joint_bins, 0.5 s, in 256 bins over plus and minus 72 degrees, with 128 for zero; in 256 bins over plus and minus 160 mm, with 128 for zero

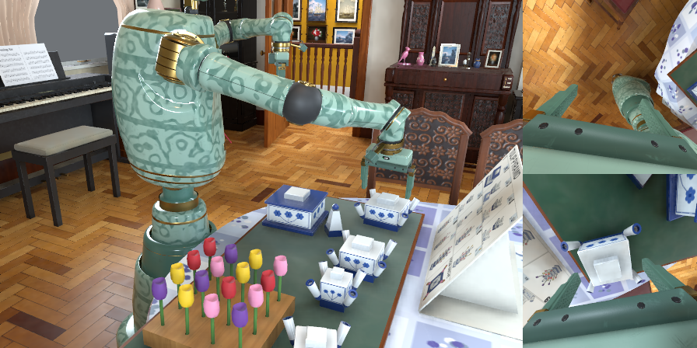R joints 81 30 -88 64 109 -82 0, 601 -207 117, 8 16 -98, -83 55 2, 110. L joints 127 79 -109 130 -118 116 -168, 347 340 317, 0 0 -100, 1 -100 0, 110. Torso joints 335. Base. Camera 219 -1314 568, 3 94 -34, 100 -3 1

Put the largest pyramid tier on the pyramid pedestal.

127 128 128 127 127 129 127 255 128 128 128 128 128 128 128 255 128 128 128 128
